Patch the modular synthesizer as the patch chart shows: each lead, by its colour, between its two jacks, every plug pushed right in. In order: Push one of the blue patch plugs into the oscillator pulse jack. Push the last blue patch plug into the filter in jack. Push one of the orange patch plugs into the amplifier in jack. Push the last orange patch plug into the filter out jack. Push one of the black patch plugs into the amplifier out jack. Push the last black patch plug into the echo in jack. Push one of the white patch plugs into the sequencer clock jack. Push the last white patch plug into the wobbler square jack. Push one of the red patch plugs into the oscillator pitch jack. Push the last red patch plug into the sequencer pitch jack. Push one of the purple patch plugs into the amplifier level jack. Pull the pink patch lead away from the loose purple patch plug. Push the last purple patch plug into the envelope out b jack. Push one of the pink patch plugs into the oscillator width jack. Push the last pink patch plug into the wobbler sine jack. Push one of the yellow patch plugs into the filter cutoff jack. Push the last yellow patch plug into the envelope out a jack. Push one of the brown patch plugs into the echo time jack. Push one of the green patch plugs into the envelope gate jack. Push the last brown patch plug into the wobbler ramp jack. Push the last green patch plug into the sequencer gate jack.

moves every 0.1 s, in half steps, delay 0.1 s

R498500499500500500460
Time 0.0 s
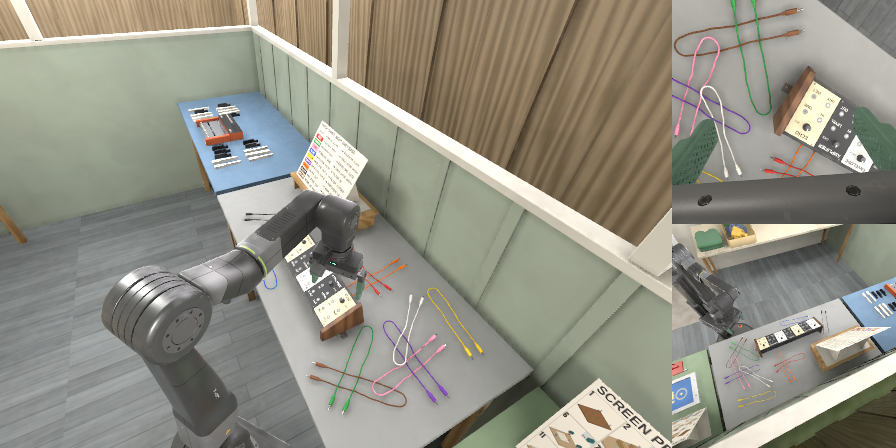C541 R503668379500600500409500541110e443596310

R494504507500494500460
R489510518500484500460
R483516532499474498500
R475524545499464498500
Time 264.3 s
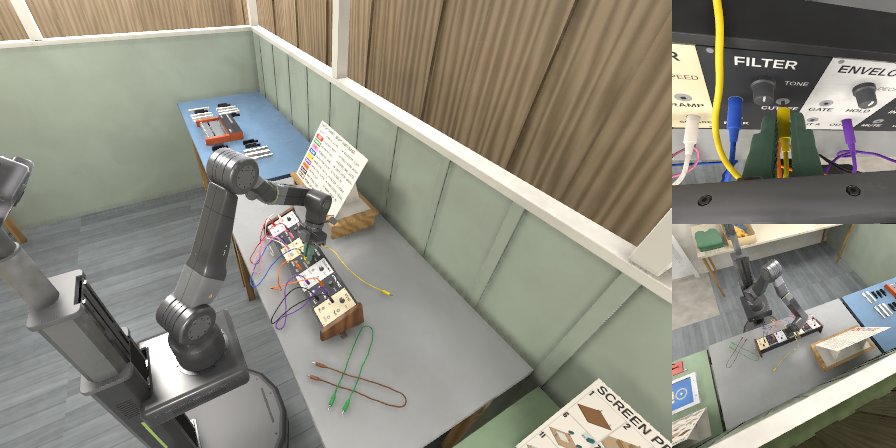C541 R476730461481594471567490426010e434615431

R504514501
R506516502
R506518502
hold
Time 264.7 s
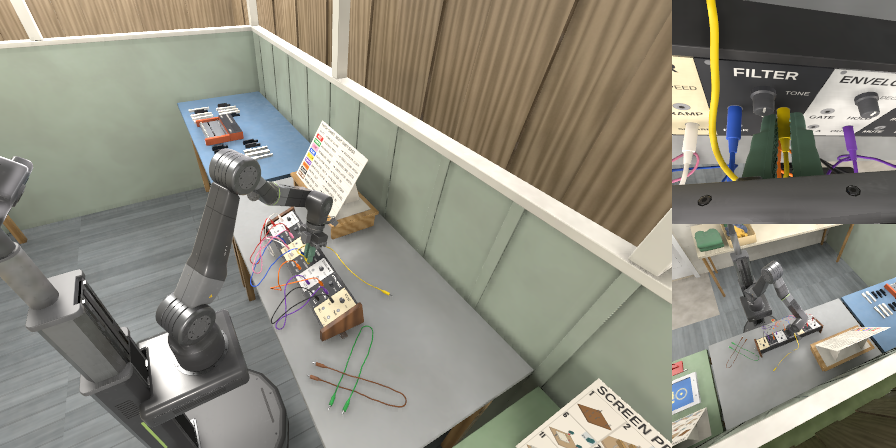C541 R477731462481594470567491427010e435616432

hold
hold
hold
R501504498
R499500498502500499510
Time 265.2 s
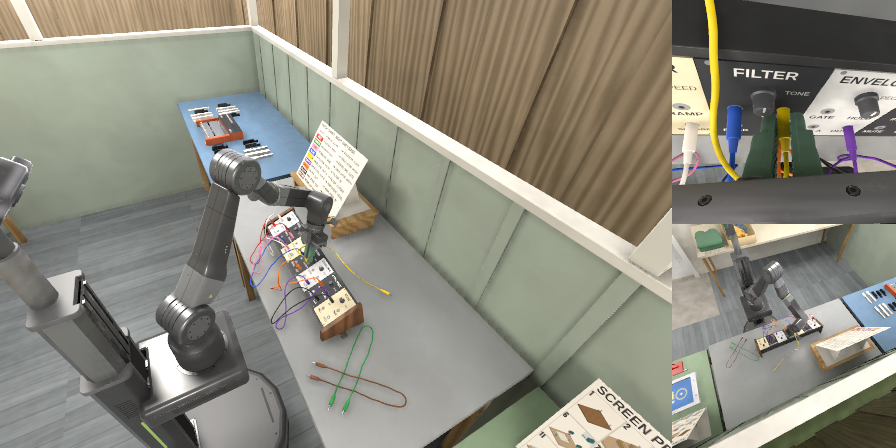C541 R477731462481594470567491427010e436617432

R499498498502500499508
hold
hold
R498496499
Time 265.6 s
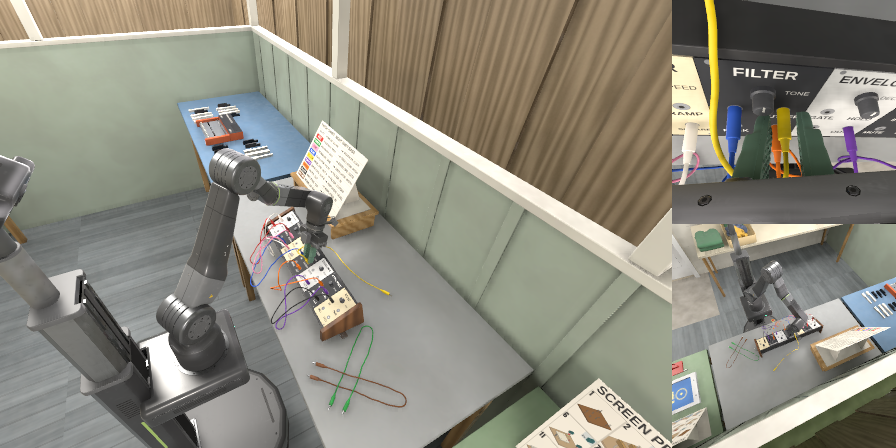C541 R477731462481594471567491426020e435616431

R501482502
R504466507
R506446510
R503430511
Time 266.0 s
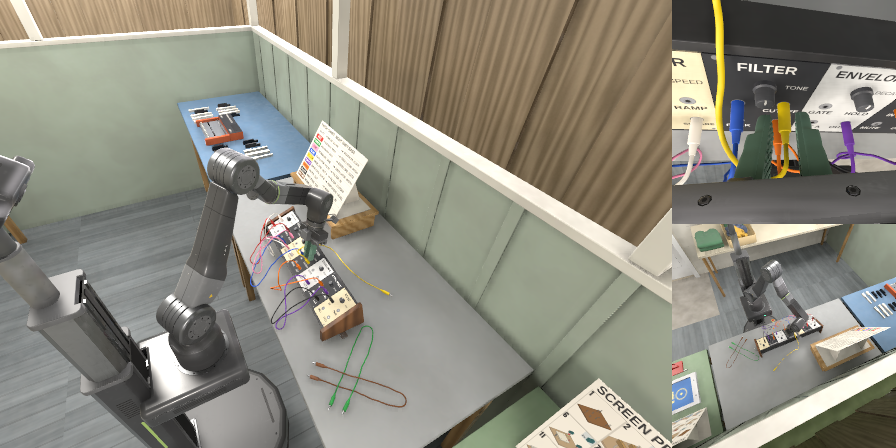C541 R477727463481594471567491426018e434615430

R498410506498500499500
R498398501497506495514
R518400497494522484500
R544418492488538470500
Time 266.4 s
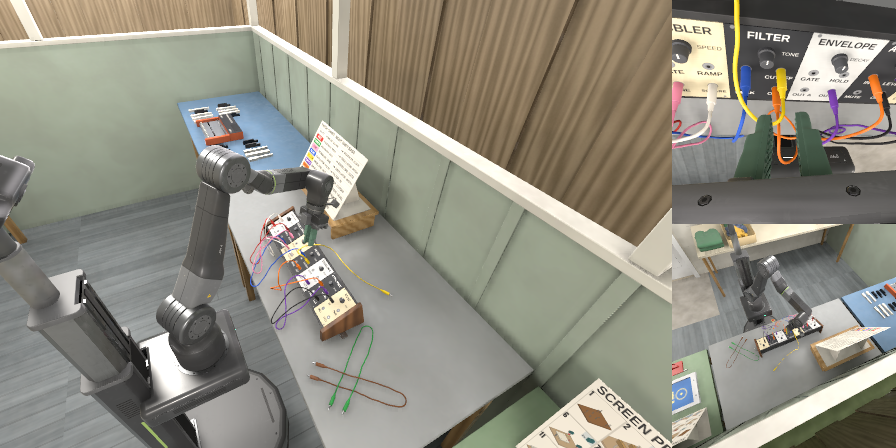C541 R478706465484594471564488424018e428609423

R565452489486548461500
R576484490485552458500
R579514491485552456500
R581532492486552454500
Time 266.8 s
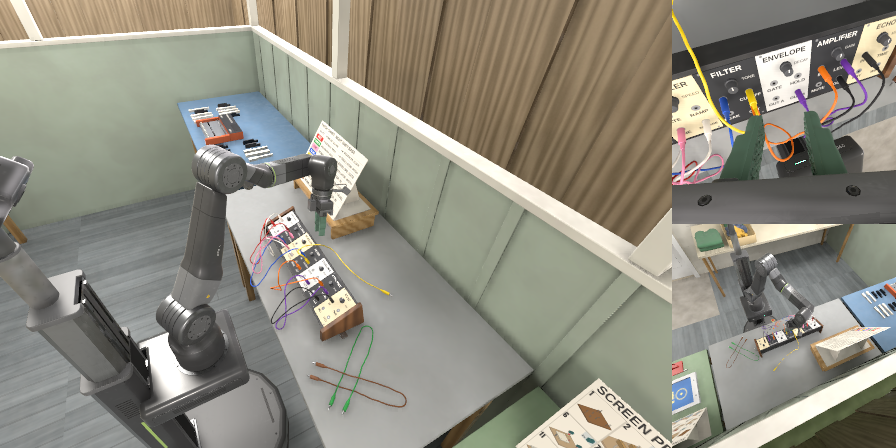C541 R490697463497594465532468411032e430610424

R582544490488552453500
R580552487490550454500
R581558485491548450500
R583560484494548448500
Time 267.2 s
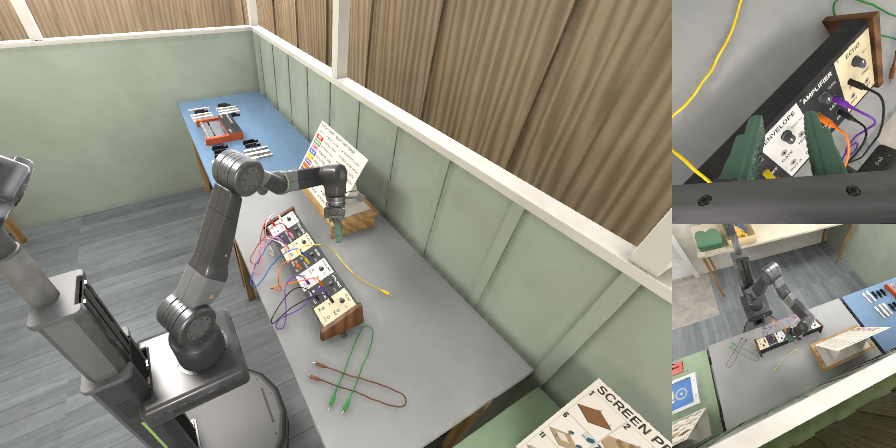C541 R508706461512588455482457412032e438617431

R583564484496546447500
R582568484497544445500
R580570481499540444500
R579572479503536447500
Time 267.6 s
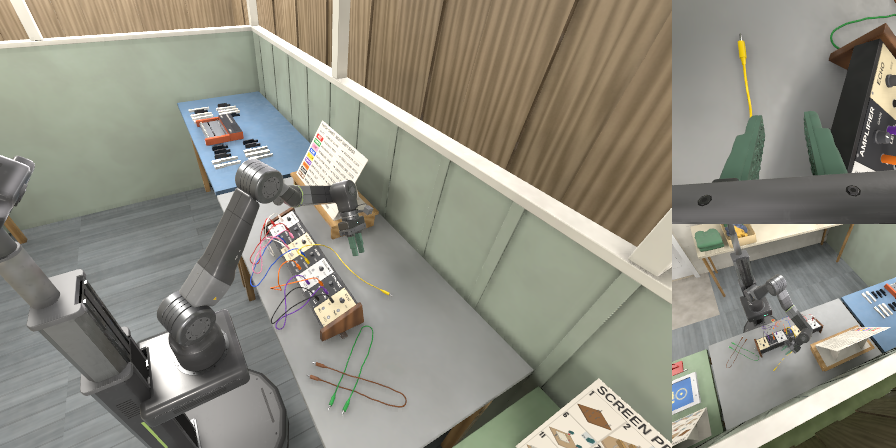C541 R527720458527578444438470428032e449629440

R567570475504528455500
R555566474503520466500
R541556474502512478500
R528548475501504488500
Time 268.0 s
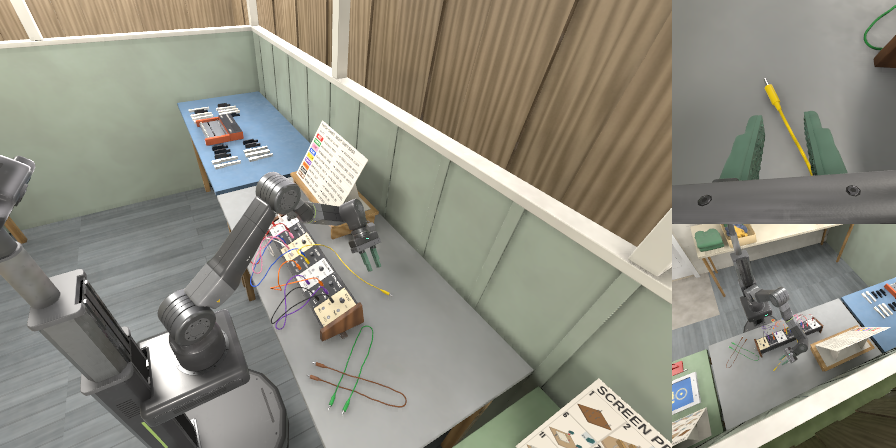C541 R542735454538568437417495444032e460643444

R517536478
R507526481
R503514490
hold
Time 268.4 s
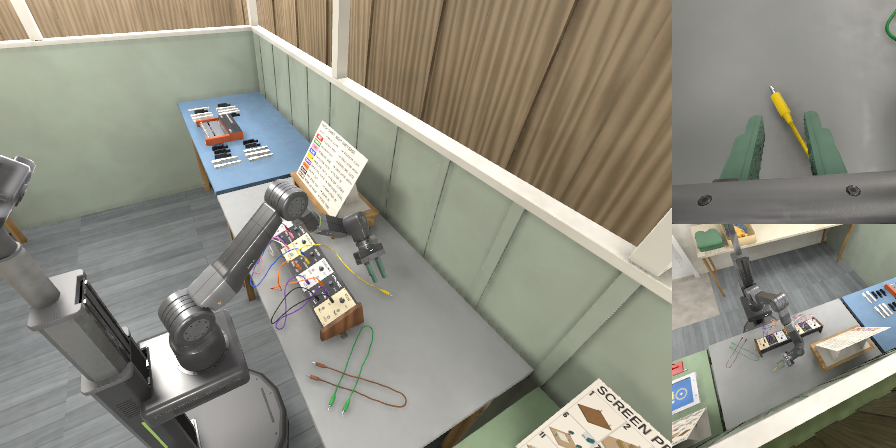C541 R546743449541566437416500446032e464647444

hold
hold
R503506490504502501500
R509516482505502504500
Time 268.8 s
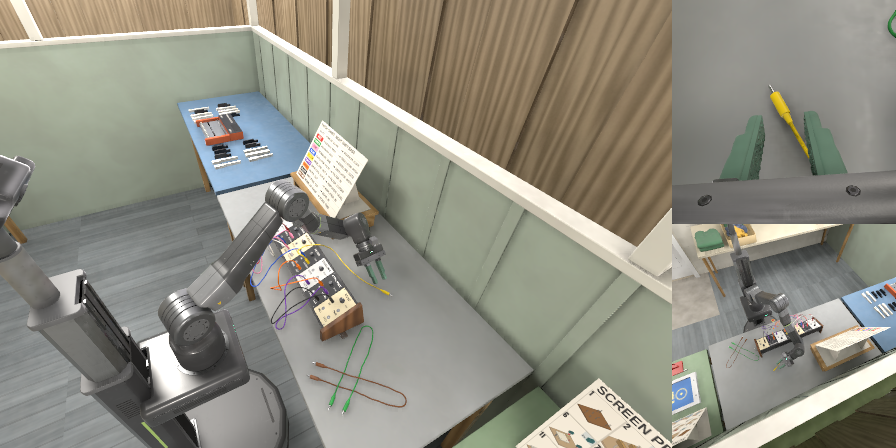C541 R546744449541566437416500446032e465648444

R515522477505502504500
R515522477
R512518479502500501500
R509514482502500501500
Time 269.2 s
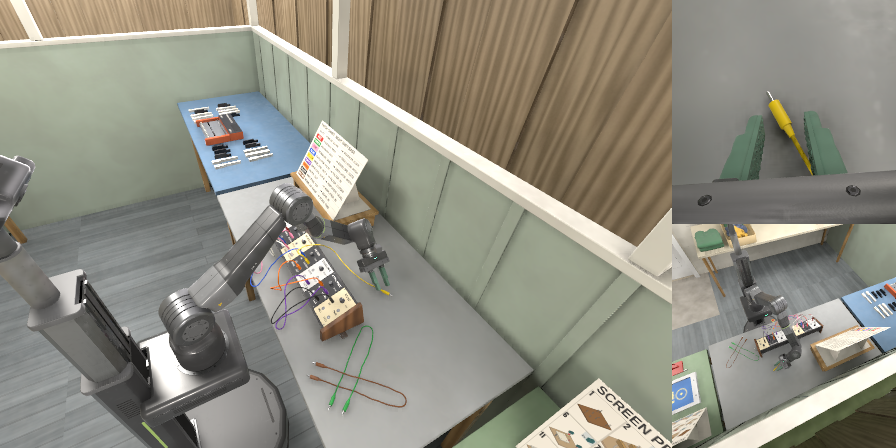C541 R549749445538569439415500447032e468650442

R506510485
R505508491
R502504494
R499500496500500500468
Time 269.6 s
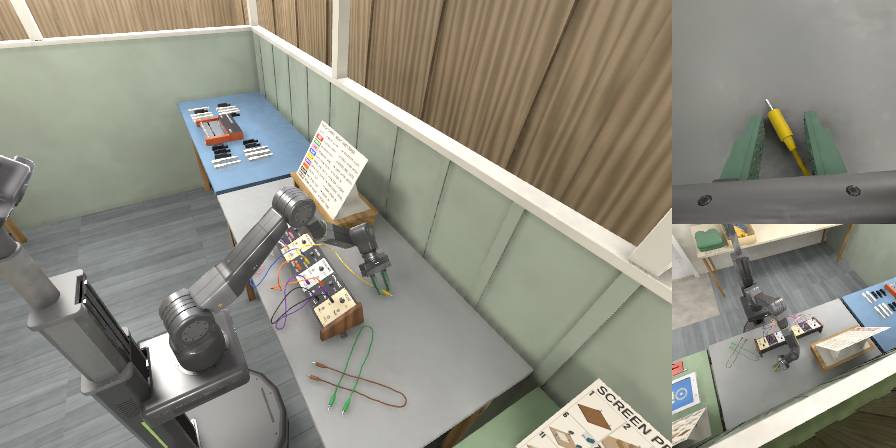C541 R551751442538570439415500447032e470651441

R499498498
hold
hold
hold
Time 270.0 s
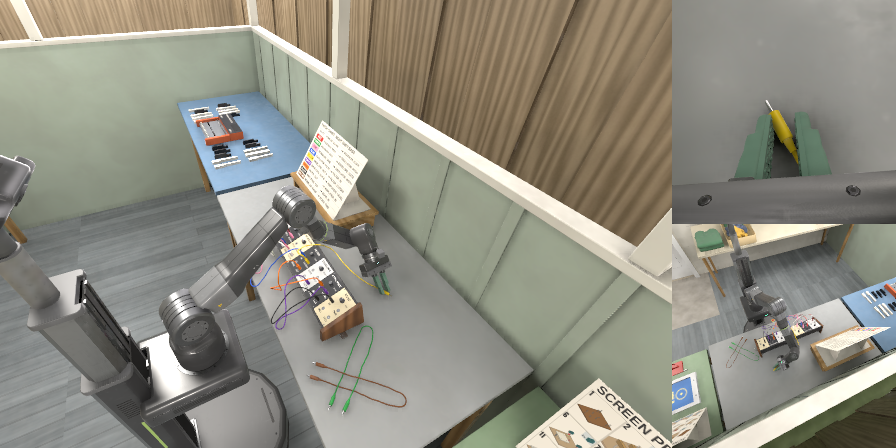C541 R551751442538570439415500447010e470651441

hold
hold
hold
hold
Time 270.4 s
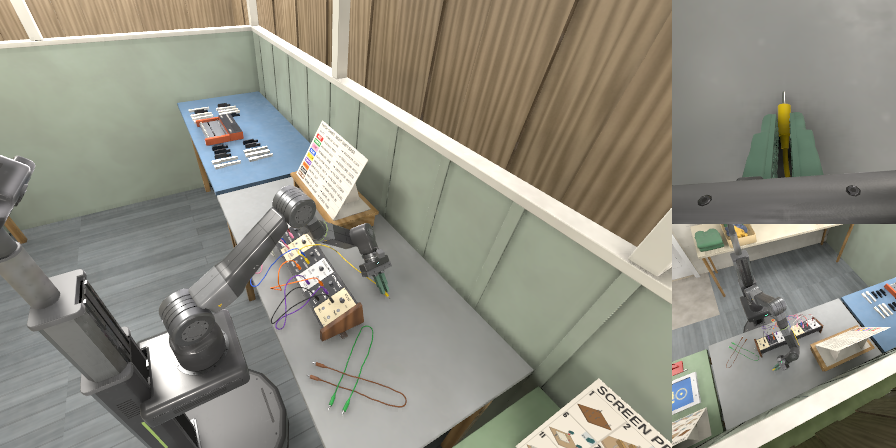C541 R551751442538570439415500447009e470651441

hold
hold
R498482499
R498464499
R497446497501500502500
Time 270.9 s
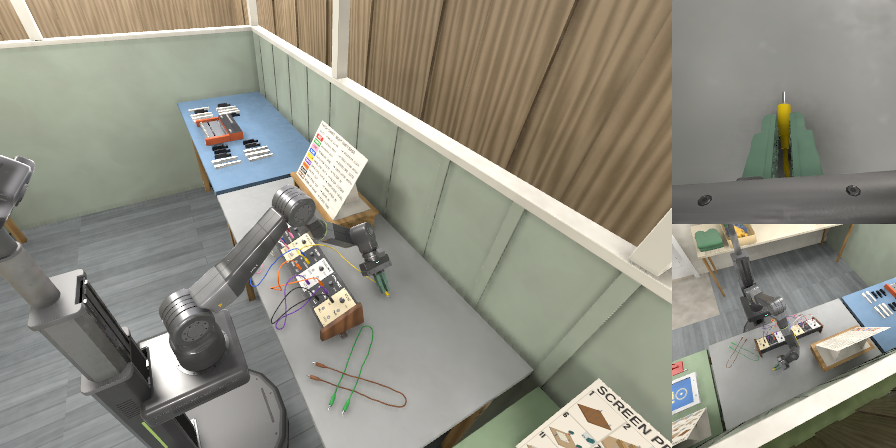C541 R551749442538570439415500447009e470650441

R492430498503500505500
R488412499504498509500
R482396499507496512500
R477388500509496511500
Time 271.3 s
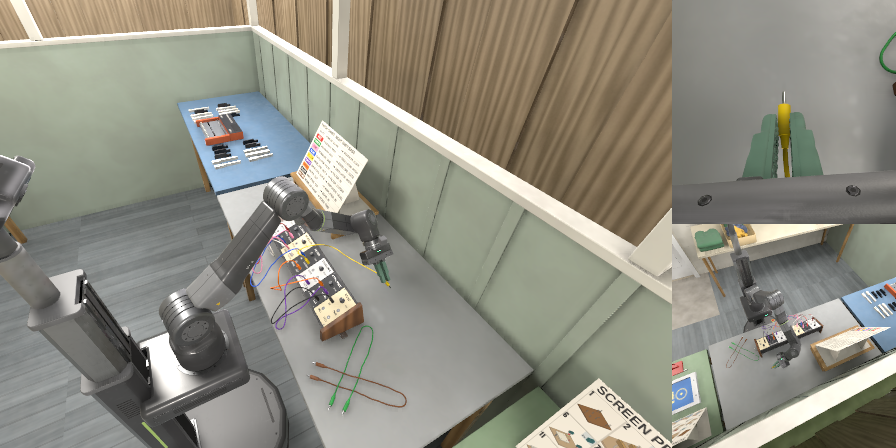C541 R549733442535573441416497446009e465641437

R473384501509494511500
R470382504511492513500
R465382505513490512500
R460386508514488510500
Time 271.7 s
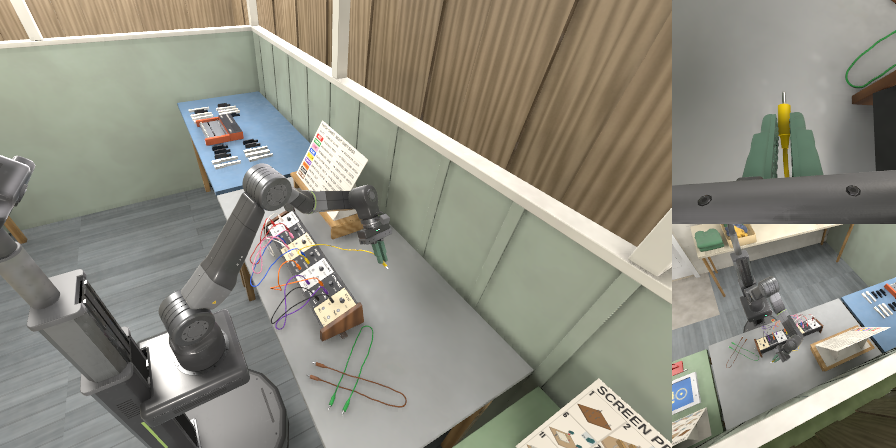C541 R543707443531581450420494441009e455625429

R456388510514488510500
R449390513514488510500
R444392513516486509500
R437394516516482509500
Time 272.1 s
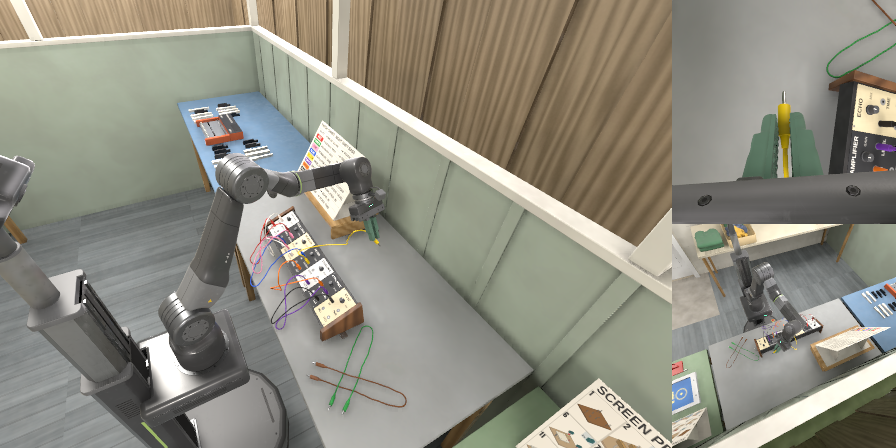C541 R533683446530588462426496433009e442613420

R433398516516482509500
R429404517518482509500
R422408518518480511500
R414410517518476511500
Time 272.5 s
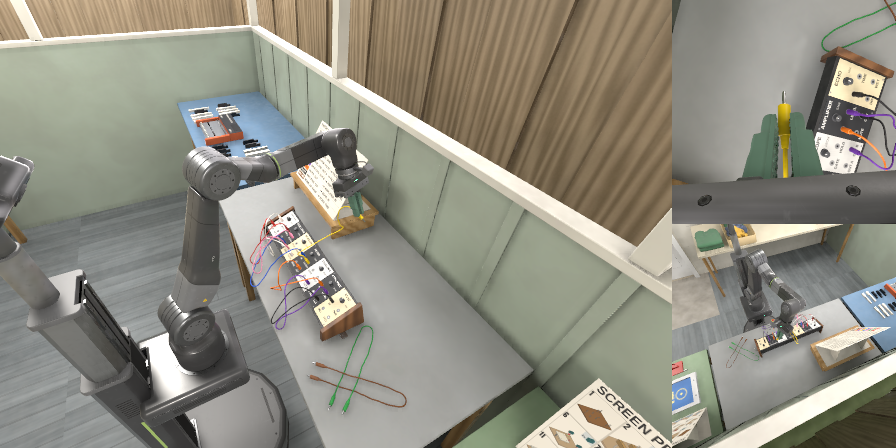C541 R516658450528594480439502421009e425602407

R408416516518476511500
R401426514517474513500
R395434512518472516500
R388442506516472517500
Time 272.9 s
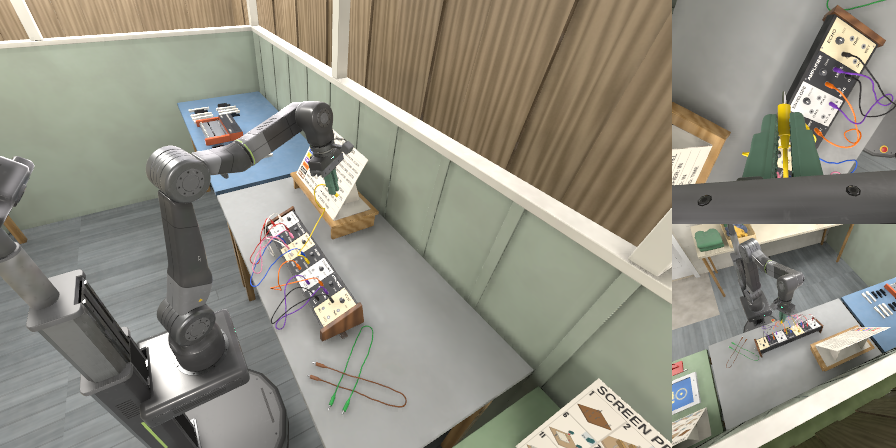C541 R497643453522597496453507412009e415598399

R381454502513470520500
R376470496512468524500
R374488489508466529500
R374510477501464532500
